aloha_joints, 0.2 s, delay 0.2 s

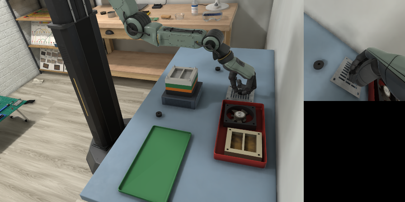R joints -2 23 66 5 -53 -8, 736 55 25, 0 0 -100, 99 14 0, 14, tips 20 40 148, 31 73 149, 8 73 149, -13 48 79. Torso joints 757. Camera 876 -818 623, -46 66 -60, 86 50 -12
[-0.034, 0.410, 1.156, 0.082, -0.926, -0.133, 0.13, 0.020, 0.040, 0.148, 0.031, 0.073, 0.149, 0.008, 0.073, 0.149, -0.013, 0.048, 0.079, 0.757]

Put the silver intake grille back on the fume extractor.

[-0.034, 0.404, 1.227, 0.078, -0.990, -0.126, 0.00, 0.023, 0.066, 0.139, 0.029, 0.059, 0.144, 0.007, 0.060, 0.144, -0.013, 0.048, 0.073, 0.757]
